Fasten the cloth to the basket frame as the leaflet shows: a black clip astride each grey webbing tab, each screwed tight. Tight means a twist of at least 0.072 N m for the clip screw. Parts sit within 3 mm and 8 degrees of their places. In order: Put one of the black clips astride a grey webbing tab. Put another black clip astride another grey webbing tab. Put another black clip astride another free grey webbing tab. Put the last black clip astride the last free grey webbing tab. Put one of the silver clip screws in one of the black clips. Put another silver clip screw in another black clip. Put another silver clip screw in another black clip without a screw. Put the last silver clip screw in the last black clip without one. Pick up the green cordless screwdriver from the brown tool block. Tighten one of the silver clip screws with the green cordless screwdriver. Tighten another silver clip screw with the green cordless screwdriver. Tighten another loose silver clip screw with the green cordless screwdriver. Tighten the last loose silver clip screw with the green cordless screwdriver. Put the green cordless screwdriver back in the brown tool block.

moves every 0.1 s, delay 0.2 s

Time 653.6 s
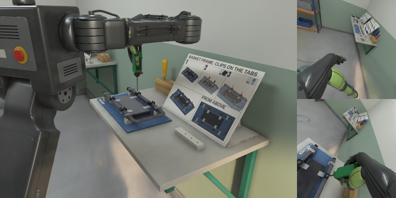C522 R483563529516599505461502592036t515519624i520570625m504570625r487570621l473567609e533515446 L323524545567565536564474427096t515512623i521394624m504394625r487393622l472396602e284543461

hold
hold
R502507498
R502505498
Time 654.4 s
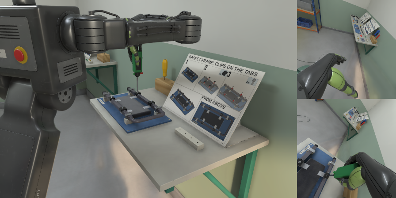C522 R483562529516599504461502592036t516519624i520570625m504570625r487570621l473567609e533515446 L323524545567565536564474427096t515512623i521394624m504394625r487393622l472396602e284543461

Rt501533490m500492498
hold
hold
R500496499
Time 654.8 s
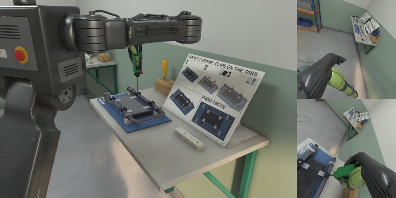C522 R483562529515599504461503592036t516519624i520570625m504570625r487570621l473567609e533515446 L324524546567565536564474427096t515512623i521394624m504394625r487393622l472396602e284543461

R500494499
R500493499
R500493499
R500494498
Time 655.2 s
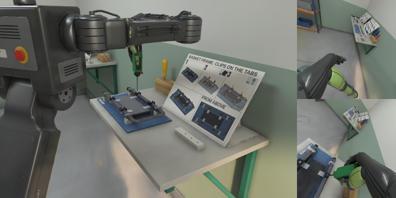C522 R483561529515599504461503592036t516519624i520570625m504571625r487570621l473567609e533515446 L324524545567565536564474427096t515512623i521394624m504394625r487393622l472396602e284543461

hold
hold
R501498499
hold
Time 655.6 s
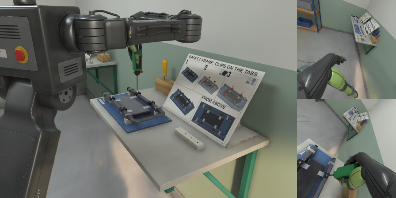C522 R483560529515599504461503592036t516519624i520570625m504571625r487570621l473567609e533514446 L324524545567565536564474427096t515512623i521394624m504394625r487393622l472396602e284543461

R501499500
R501500501
hold
Rt500533490i500482495r500495498
hold
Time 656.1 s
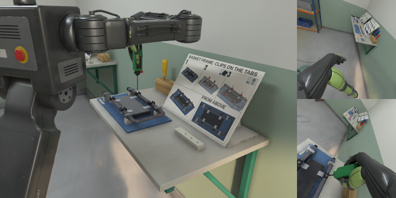C522 R483561530515599504461503592036t516519624i520570625m504571625r487570621l473567609e533515446 L324524545567565536564474427096t515512623i521394624m504394625r487393622l472396602e284543461

hold
R501500499
R501502499
R501504499
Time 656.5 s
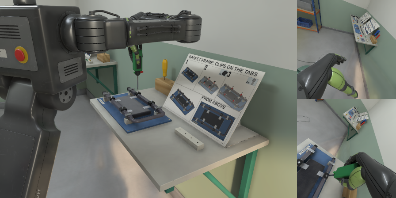C522 R483561530515599504461503592036t515519624i521570625m504571625r487570621l473567609e533515446 L324524545567565536564474427096t515512623i521394624m504394625r487393622l472396602e284543461

R501505499
R501506499500501500500
R501506498
R501507498
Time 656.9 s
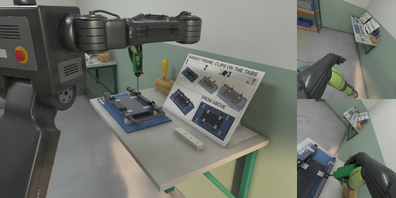C522 R483563530515599504461503592036t515519624i521570625m504571625r487570621l473567609e533516446 L324524545567565536564474427096t515512623i521394624m504394625r487393622l472396602e284543461

R501508498
Rr501496499
hold
R502508498
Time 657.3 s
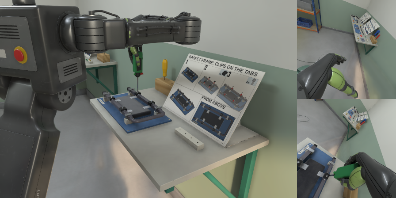C522 R483563530516599505461502592036t513519624i521570625m504571625r486571621l473567609e533516447 L323524545567565536564474427096t515512623i521394624m504394625r487393622l472396602e284543461

R502508498499501500500t506533490m500490497
hold
R502508498t512534490i499486496
R501499500500500500500t515535490i499488497m500492498r500494499
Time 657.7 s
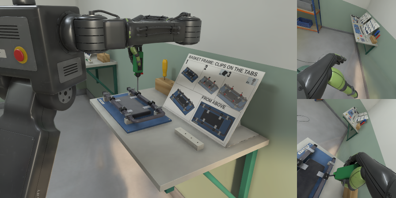C522 R483564530516599505461501592036t507519624i521568625m505571625r487573621l473567609e533516446 L323524545567565536564474427096t515512623i521394624m504394625r487393622l472396602e284543461

Rt518536490i499490498
Rt520537490
hold
Rt521537489i499490497
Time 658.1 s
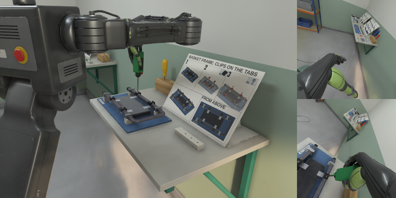C522 R483564530515599506459501591036t504517624i521565624m506571624r487573621l473567609e533517446 L324524545567565536564474427096t515512623i521394624m504394625r487393622l472396602e284543461

Rt522537489
R501498499500497500500t523538489
R501497499500489500500
R501496498500484500500t522538488m498492498
R501496498500483500500t520537488i498487496m498491498
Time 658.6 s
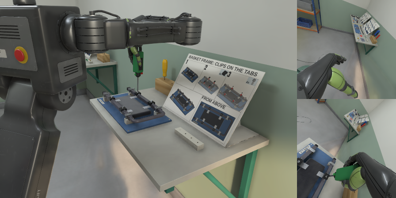C522 R483563530515599507453501588036t508518624i522567625m506571625r487572621l473567609e534517445 L324524545567565536564474427096t515512623i521394624m504394625r487393622l472396602e284543461

R500495498500483500500
R500495498500482500500t513534489i498482495r500495499
R500494498501482500500
R500493498501482500500t506532490i499479494m500490497r501496499
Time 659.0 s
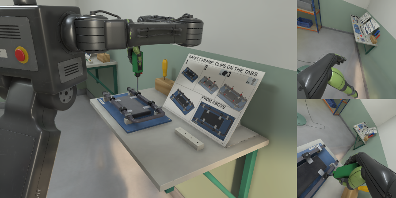C522 R484563530513599509433502575036t518520625i521571625m504572626r486570621l473567609e534517445 L324524546567565536564474427096t515512623i521394624m504394625r487393622l472396602e284543461

R500493498501487500500t502531490
Rt498530490i500478493r501497499
Rt495530490
R500499498500501501500
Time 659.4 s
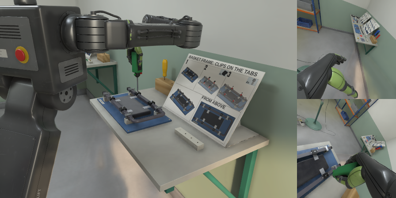C522 R484562530510599512416502555034t526522624i519572626m504569626r487566620l473567609e533519446 L324524546567565536564474427096t515512623i521394624m504394625r487393622l472396602e284543461

Rt494530491m501493497r501499500
Rt494530490
R502492496t493530490
R503481493500500499500
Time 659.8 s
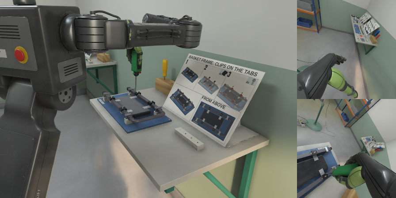C522 R483561530509599513416501555034t524521624i519572626m503569626r487566620l473567609e533519446 L323524545567565536564474427096t515512623i521394624m504394625r487393622l472396602e284543461

R509479481e508489484
R517487466501499498500t495531490i501480495e512492468
R523495455501499498500e514498455
R526500452501498497500e512501450
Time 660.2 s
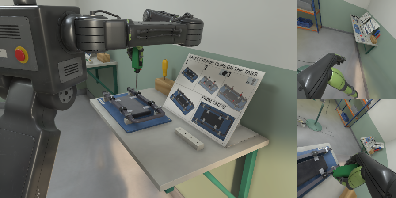C522 R485556527510599513416502555035t520520625i520571625m504570626r488568621l473567609e535516443 L323524546567565536564474427096t515512623i521394624m504394625r487393622l472396602e284543461

R527503452501498497500e508501448
R525503454501499498500e504500448
R520505464500499499500
R514507475500499499500
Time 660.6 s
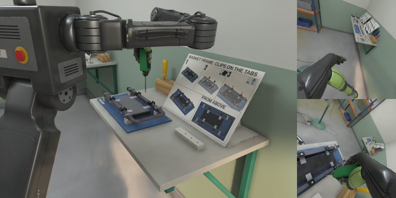C522 R496556507514598516415504553036t518520624i521571626m504571626r488570621l473567609e540516422 L324524545567565536564474427096t515512623i521394624m504394625r487393622l472396602e284543461

R508506487
R503502495t497532490
hold
hold
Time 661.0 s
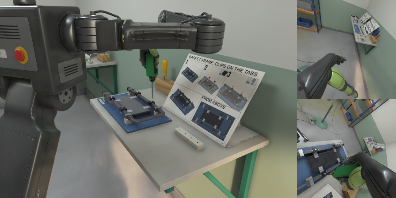C522 R502559496515597517415504552036t518520624i521571626m504571626r488570621l473567609e540516408 L324524545567565536564474427096t515512623i521394624m504394625r487393622l472396602e284543461

R498500499502500500500
R496501498504500501500
R497501498
hold
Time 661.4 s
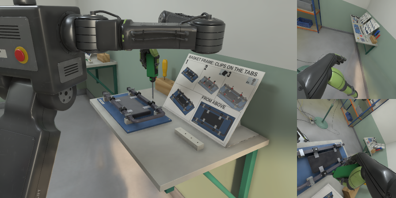C522 R502560496515597518415503552036t516520625i521571626m504571626r488570621l473567609e540517406 L324524545567565536564474427096t515512623i521394624m504394625r487393622l472396602e284543461

hold
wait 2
R500499499
R499501499
R498504500
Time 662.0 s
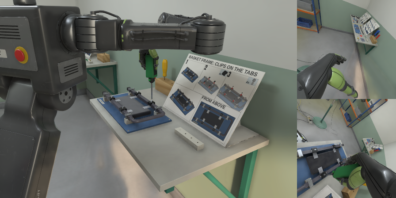C522 R501560496514597519415502552036t516520625i521571626m504571626r488570621l473567609e540517406 L324524545567565536564474427096t515512623i521394624m504394625r487393622l472396602e284543461

R499505500t497532490i500482495
R500505499
R500506498500501500500
R500507498
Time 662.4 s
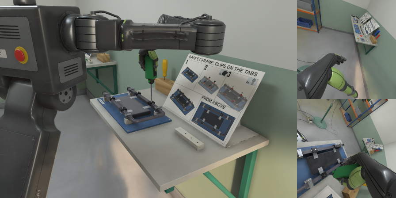C522 R501562496514597520415502552036t515520624i521571626m504571626r488571621l473567609e540517406 L324524545567565536564474427096t515512623i521394624m504394625r487393622l472396602e284543461

hold
R502507499t502532491i499484496r500493498
hold
R502507499t503532490
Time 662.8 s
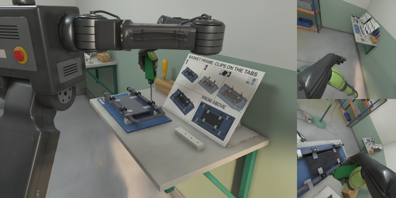C522 R500562496514597521415501553036t512519624i522570625m504571625r488572621l473567609e540517406 L323524545567565536564474427096t515512623i521394624m504394625r487393622l472396602e284543461

hold
hold
Rt504533490m501491497r501494499
R502507499499501500500
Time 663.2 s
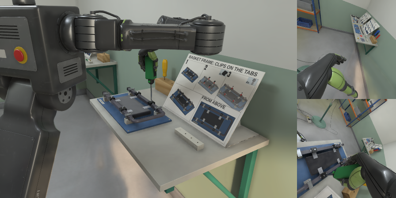C522 R500562496515597521415501553036t512519624i521570625m504571625r487572621l473567609e540517406 L323524545567565536564474427096t515512623i521394624m504394625r487393622l472396602e284543461

hold
R501508498
hold
R502507498
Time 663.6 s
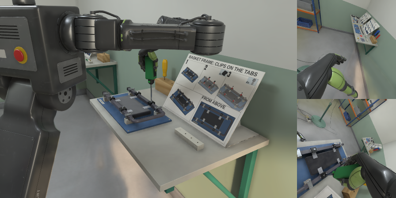C522 R500563496515597521416501554036t513519624i521570625m505571625r488572621l473567609e540517406 L323524545567565536564474427096t515512623i521394624m504394625r487393622l472396602e284543461

Rt505533490
R502507499
hold
R502508499
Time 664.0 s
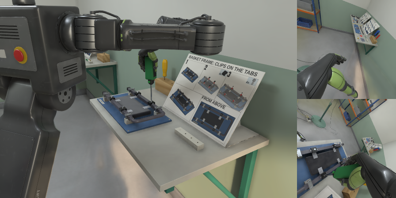C522 R500563496515597521416502554036t514519624i521570625m505571625r488572621l473567609e540517405 L323524545567565536564474427096t515512623i521394624m504394625r487393622l472396602e284543461

hold
R501507499499501500500
hold
R502508499
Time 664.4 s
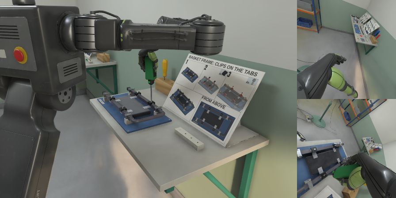C522 R500563496515597521416502554036t515519624i521570625m505571625r488571621l473567609e540517406 L323524545567565536564474427096t515512623i521394624m504394625r487393622l472396602e284543461

hold
hold
hold
hold
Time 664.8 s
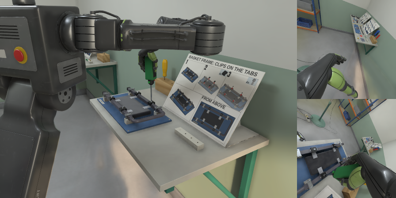C522 R500563496515597521416502554036t515519624i521570625m505571625r488571621l473567609e540518405 L323524545567565536564474427096t515512623i521394624m504394625r487393622l472396602e284543461

hold
R501507498498501500500
R501508498t505533490r500494498
hold
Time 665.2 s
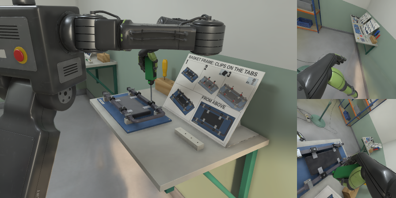C522 R500563496515597521416502554036t515519624i521570625m505571625r488571621l473567609e540518405 L323524545567565536564474427096t515512623i521394624m504394625r487393622l472396602e284543461

Rt511534490i499487496m499492498
Rt517537490i499491498r500493498
R501506499499502500500t519538490i499492498
R500499500500500500500t520538489r500494499
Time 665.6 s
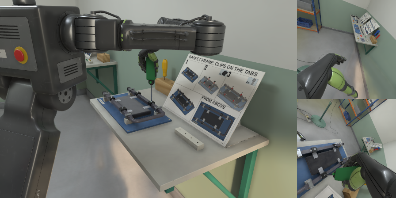C522 R500564496515597521416502554036t505517624i521565624m505570624r487572621l473567609e540518406 L324524545567565536564474427096t515512623i521394624m504394625r487393622l472396602e284543461

Rt521538489
hold
Rt521538488
hold
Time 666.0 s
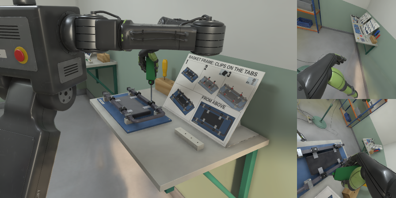C522 R500563496514597521414501552036t507517624i522566624m505571625r487573621l473567609e540518406 L324524545567565536564474427096t515512623i521394624m504394625r487393622l472396602e284543461

hold
R501499499500496500500t522538488i499490497
R501497498500488500500
R501496498500484500500
R501496498500483500500t517536488i498487497r500494498
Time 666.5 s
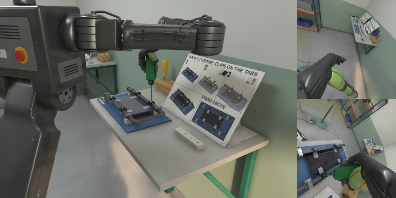C522 R501563496513597521412501548037t510517624i522567625m505571625r487573621l473567609e540518406 L324524545567565536564474427096t515512623i521394624m504394625r487393622l472396602e284543461

R500496498501482500500
R500496497501482500500t510533489i498483495m499491497r500494498
R500495498501482501500
R500494498500482501500t503530490i499480494m500491497r501496499
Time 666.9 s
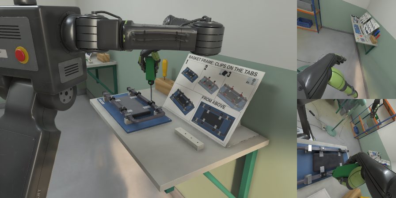C522 R501563496507597524403502523036t521520624i521571626m505571626r487570620l473567609e540518410 L324524545567565536564474427096t515512623i521394624m504394625r487393622l472396602e284543461

R500494499500488500500t499529491i500479494
R499495499501495500500t495529491i500478494
hold
R500498498t493529492r500498500
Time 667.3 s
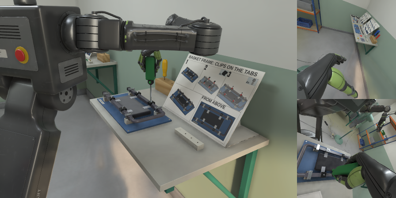C522 R501562496501597525400502498034t527522624i520573626m504569625r487566619l473567609e540519416 L324524545567565536564474427096t515512623i521394624m504394625r487393622l472396602e284543461

Rt493529492i501478494
R499489498t492529491
R497479496
R487478489500498500500t494532490i500481494
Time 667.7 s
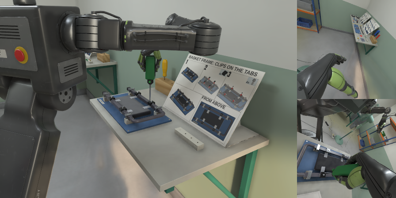C522 R501562495501597526400502497035t524521624i520572626m504570625r487567620l473567609e540519415 L324524545567565536564474427096t515512623i521394624m504394625r487393622l472396602e284543461

R473485480501495501500
R462493474501492501500e501495490
R458499472502490501500
R456502474502489501500t495532490i500481495m501492497
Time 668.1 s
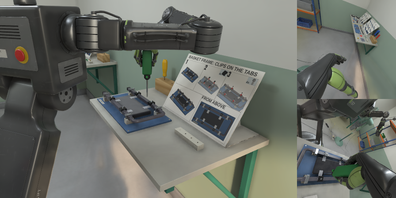C522 R495555491499596526400501494036t520520625i521571625m504570625r487568620l473567609e540518414 L324524545567565536564474427096t515512623i521394624m504394625r487393622l472396602e284543461

R458503477501491501500
R466505482501494501500
R476507488500497501500
R488505494500499501500
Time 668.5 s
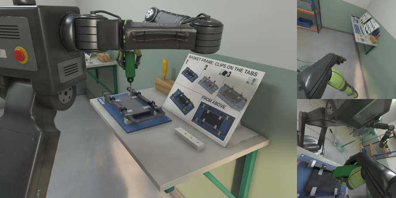C522 R475556479495596528402501479036t518520625i521571625m504571625r487570621l473567609e540518413 L324524545567565536564474427096t515512623i521394624m504394625r487393622l472396602e284543461

R496501497
hold
R501499499t496532490i499482495r501494498
hold
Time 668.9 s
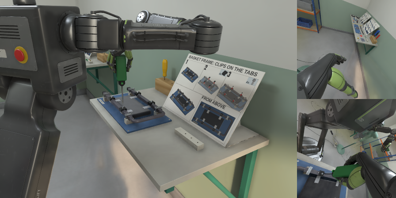C522 R470558477494596528403500477036t517520625i521571625m505571625r487570621l473567609e540518414 L324524545567565536564474427096t515512623i521394624m504394625r487393622l472396602e284543461

hold
R501499500
hold
hold
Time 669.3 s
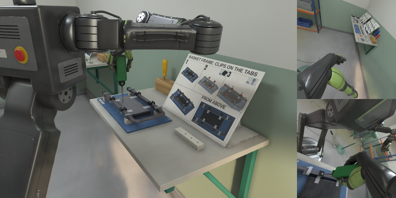C522 R470558477493596528403500477036t516520625i521571625m505571625r487571621l473567609e540518413 L324524545567565536564474427096t515512623i521394624m504394625r487393622l472396602e284543461

hold
R500501499
R499504499
R499505499
R500505499
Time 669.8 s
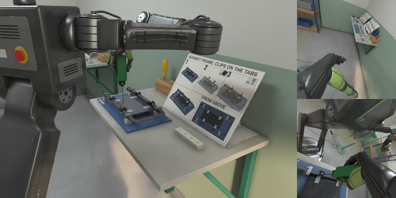C522 R470559477493596528403500477036t516520625i521571625m505571625r487571621l473567609e540518414 L324524545567565536564474427096t515512623i521394624m504394625r487393622l472396602e284543461

R501505499
R501506499
R500506499
R501506499
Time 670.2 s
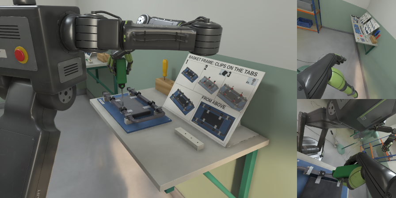C522 R470561477493596528403500477036t516520625i521571625m505571625r487571621l473567609e540519413 L324524545567565536564474427096t515512623i521394624m504394625r487393622l472396602e284543461

R501506499
R502505499499501500500
Ri500484496r501494499
hold
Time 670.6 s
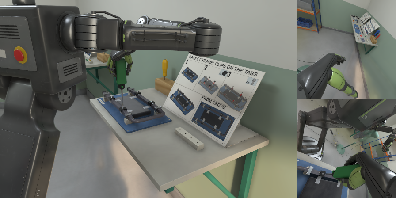C522 R470562477493595529403500477036t513519625i520570625m504571625r487571620l473567609e540520413 L323524545567565536564474427096t515512623i521394624m504394625r487393622l472396602e284543461

hold
R501506500
hold
hold
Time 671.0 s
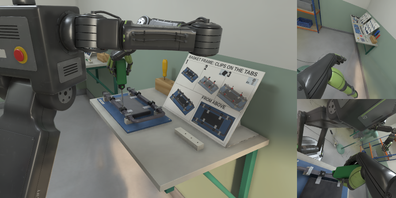C522 R470562477493596529402499478036t513519625i521570625m504571625r487572621l473567609e540520413 L323524545567565536564474427096t515512623i521394624m504394625r487393622l472396602e284543461

R502505499t502532490
hold
R502505499500501499500
R502506499
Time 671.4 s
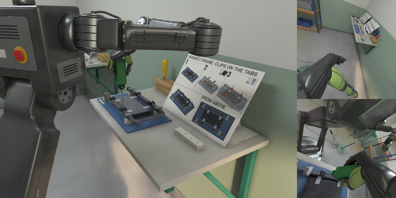C522 R470563477493596529402499478036t513519624i521570625m504571625r487572621l473567609e540520413 L323524545567565536564474427096t515512623i521394624m504394625r487393622l472396602e284543461

hold
Rt503532490
R502505499499500500500
hold
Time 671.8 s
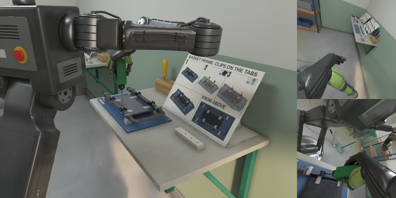C522 R470563477494595529402500479036t513519624i521570625m504571625r487572621l473567609e540520412 L323524545567565536564474427096t515512623i521394624m504394625r487393622l472396602e284543461

R502506500
hold
R501505499499500499500
Rt503532490r501493498
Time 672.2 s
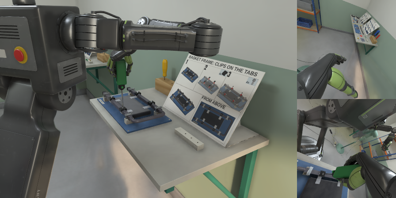C522 R470563477493595529402499479036t514519624i521570625m505571625r487572621l473567609e540520412 L323524545567565536564474427096t515512623i521394624m504394625r487393622l472396602e284543461

R502506499
hold
R502505500499501500500
hold
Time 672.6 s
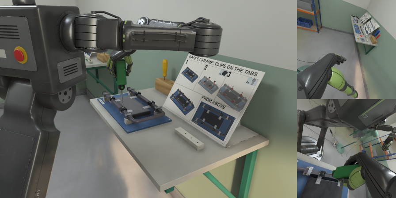C522 R470563477494595529402500479036t514519624i521570625m505571625r487571620l473567609e540520412 L323524545567565536564474427096t515512623i521394624m504394625r487393622l472396602e284543461

R502506500
R501506499
hold
Rt503533490m500492498r501494499
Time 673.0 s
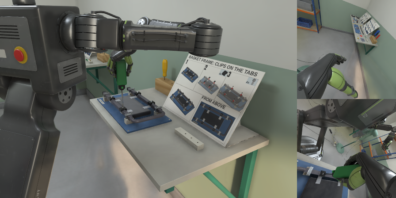C522 R470563477494596529402500480036t514519624i521570625m505571625r487571620l473567609e540520412 L323524545567565536564474427096t515512623i521394624m504394625r487393622l472396602e284543461

hold
Rt508534490i500487497r500494499
R501499500500500500500t511536490i499490498r500494499
Rt514537490
